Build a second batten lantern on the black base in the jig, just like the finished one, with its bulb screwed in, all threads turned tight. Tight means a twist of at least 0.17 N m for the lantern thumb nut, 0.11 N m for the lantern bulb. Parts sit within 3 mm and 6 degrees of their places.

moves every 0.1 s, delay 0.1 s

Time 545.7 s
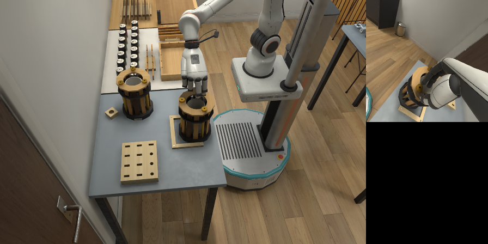C551 R516727476501600501514501401027t521543677i534590678m509591678r486557593l470555584e594623548

R521499517499499500500
R492499515
R465500504500499499500
R461500493501498499500
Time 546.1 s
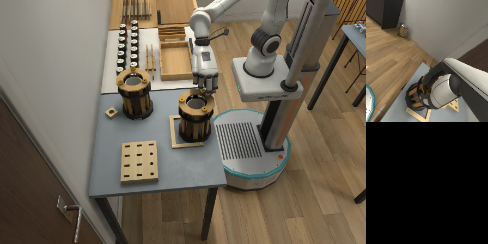C551 R525727481499600500516500401028t521542677i534590678m509593678r486557593l470555584e602623552

R480501485m499496499
R509500488500499501500m500499500
R535499498
R537498510499499501500
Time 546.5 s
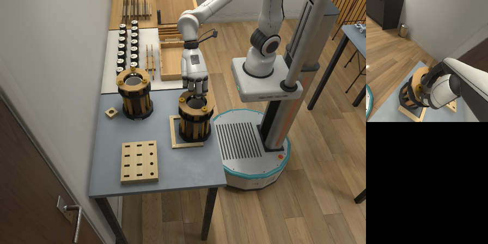C551 R516727476501600501518501402027t521542677i534590678m509591678r486557593l470555584e593623547

R522499518
R492499515500499500500
R464500503500498499500
R460501491501498499500
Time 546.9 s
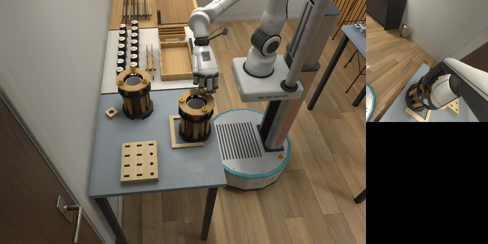C551 R525727481499600500520500402028t521542677i534590678m509593679r486557593l470555584e601623551

R481501484
R510499488500499501500
R535498500
R536499512499499501500
